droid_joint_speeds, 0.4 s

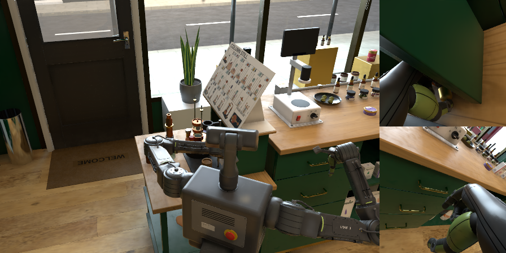R joints 54 60 -17 117 66 -92 25, 478 -312 185, 17 3 -98, 97 18 17, 40, tips 15 9 124, 15 85 125, 6 43 74, -10 40 66, -22 40 60. L joints 82 51 -89 118 42 -62 61, 514 140 19, 17 -2 -98, -94 29 -17, 7, tips 15 -31 124, 16 -62 125, 7 -44 68, -9 -40 60, -21 -40 54. Torso joints 201. Base. Camera -838 -277 1074, 78 38 -50, 44 -90 -1

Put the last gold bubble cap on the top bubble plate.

[0.00, 0.00, 0.00, 0.00, 0.00, 0.00, 0.00, 0.58, 0.000, 0.000, 0.000, 0.000, 0.000, 0.000, 0.000, 0.000, 0.000, 0.000, 0.000, 0.000, 0.000, 0.000, 0.000, 0.05, 0.03, 0.06, 0.22, 0.00, -0.32, 0.25, 1.00, 0.000, 0.000, 0.000, 0.000, 0.000, 0.000, 0.000, 0.000, -0.008, 0.000, -0.003, -0.005, -0.002, -0.002, -0.007, 0.000, 0.000, 0.000, 0.000]
